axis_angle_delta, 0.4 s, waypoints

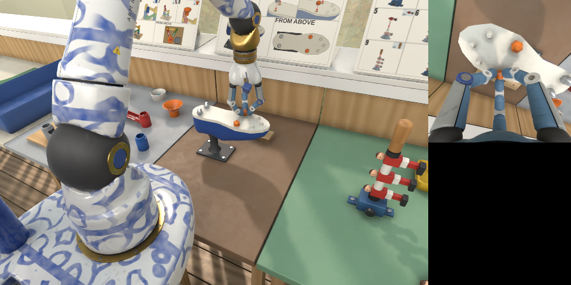R 514 -45 167, 0 0 -100, 5 100 0, 11, tips 0 -14 146, 12 7 145, -11 6 146. Base. Camera -114 -328 589, 67 42 -61, 49 -87 -7

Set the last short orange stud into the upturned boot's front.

position: 0.0 0.0 -0.1; rotation: 0.01 0.00 -1.00 54.2; gripper: 0.0; thumb: 0.0 1.4 -0.7; index: -1.6 -1.1 -1.0; middle: 1.6 -1.0 -1.0
base: 0.0 0.0 0.0
